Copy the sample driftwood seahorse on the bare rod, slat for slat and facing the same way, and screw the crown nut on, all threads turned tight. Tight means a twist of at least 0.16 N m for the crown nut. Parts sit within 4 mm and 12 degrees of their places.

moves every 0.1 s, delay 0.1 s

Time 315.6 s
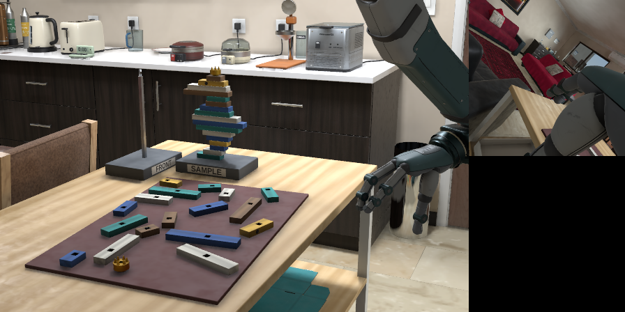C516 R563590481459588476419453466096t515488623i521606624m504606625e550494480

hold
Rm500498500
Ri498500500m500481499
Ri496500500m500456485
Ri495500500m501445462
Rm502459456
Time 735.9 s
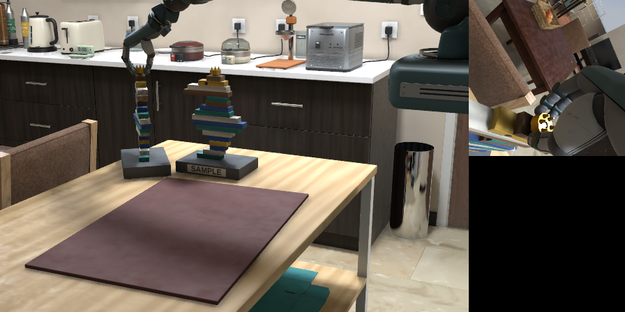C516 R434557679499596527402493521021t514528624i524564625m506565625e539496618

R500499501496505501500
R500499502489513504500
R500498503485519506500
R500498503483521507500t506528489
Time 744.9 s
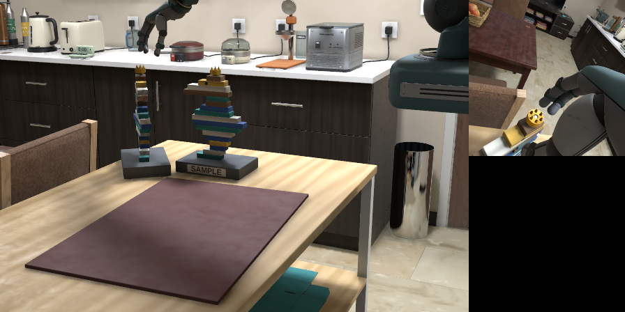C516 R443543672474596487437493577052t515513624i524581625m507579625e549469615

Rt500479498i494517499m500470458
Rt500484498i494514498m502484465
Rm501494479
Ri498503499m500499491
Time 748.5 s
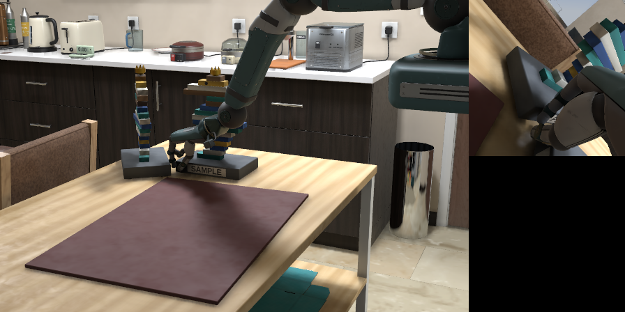C516 R459622663475594523414468539000t515537624i516556625m506544575e539506620

R491500495500499500500
R489500494500498500500
R488501492501498500500i499506502
R487501491501498500500i498509503
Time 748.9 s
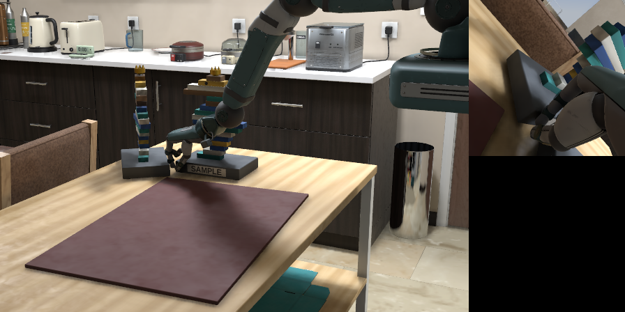C516 R456621662474594523413467538000t515536624i517549623m506544575e538507618

R487502492500498500500i498511504
R487502494500498499500i498513504
R487502495i497515504
R487502495500498500500i497516504
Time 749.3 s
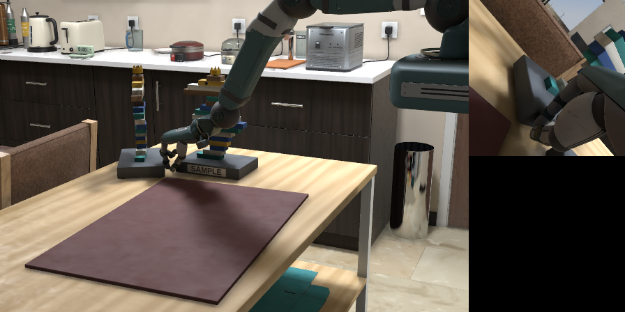C516 R453621659474594522413468536000t515536624i517549623m506544575e537508617

R487502496i497518504
R487502496i497519504
R487502496500498500500i497521504
R487502496i497522504
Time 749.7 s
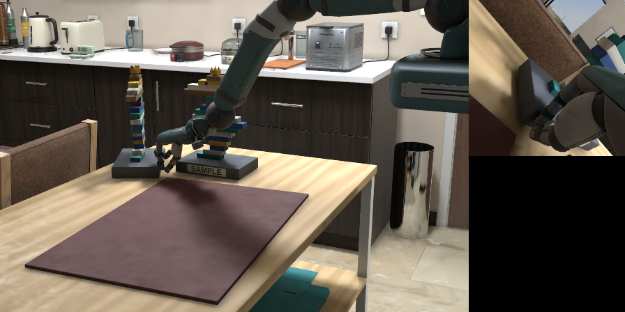C516 R450621657474594521412467535000t515536624i517550624m506544575e536509616

R486502496500498500500i496523504
R486502496i496523504
R486501496500498499500i496524504
R489501497i497524504
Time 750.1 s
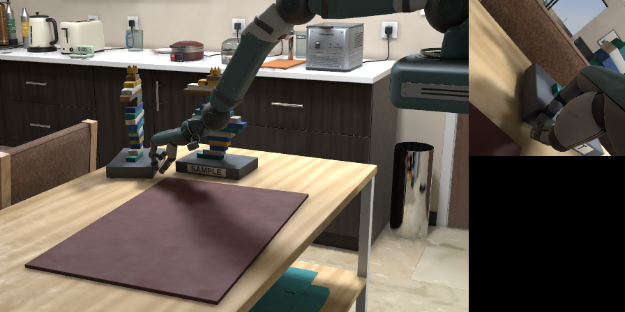C516 R446621655473594521411468533000t515537624i516554624m506544575e535512614

R492501499i497523504
hold
Ri497521503
hold
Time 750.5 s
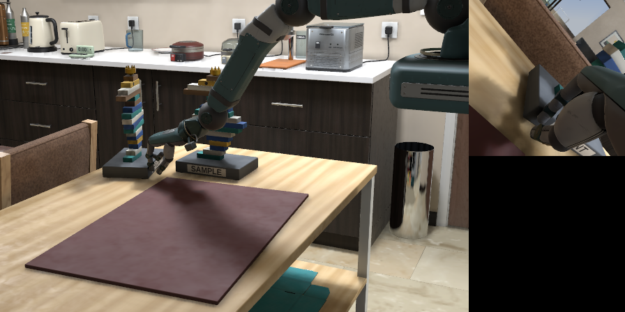C516 R445621654474594521411468532000t515537624i516558626m506544575e535512614

R497500501t500489500i497531500
R502498501t500477500i498545496
R507494500500501501500t500474500i499548494
R509485498498502502500i501544493
R512477495496504502500t500487500
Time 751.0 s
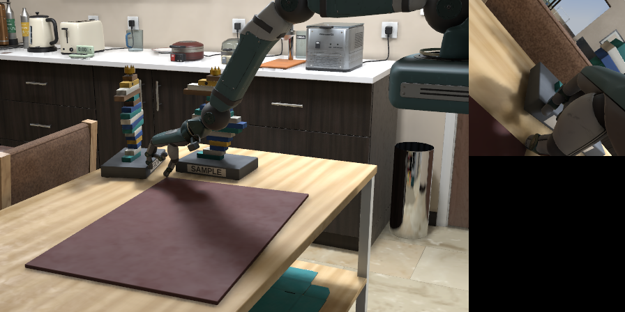C516 R448621654474594521411468533026t515520624i515579625m506544575e535509614

R519473491492506502500t500496500i501500500
R525466488488509504500i499480505
R530460486485512505500i499478505
R533457485484513505500
